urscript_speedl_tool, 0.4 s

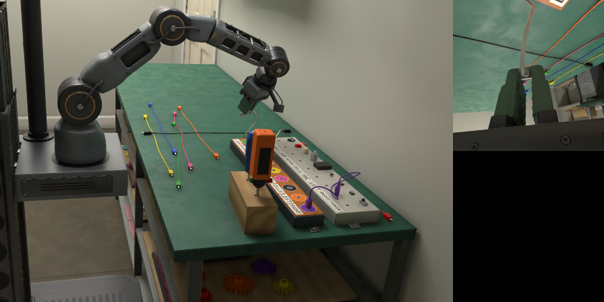R 95 445 1546, -40 87 30, -61 0 -80, 11. Base. Camera 576, 3 36 93, 100 -8 0

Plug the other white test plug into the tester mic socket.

speedl(in_tool([0.200, 0.101, -0.158, -0.20, 0.94, -0.69]), a=5)
rq_move(254)
set_base([0.000, 0.000, 0.000])
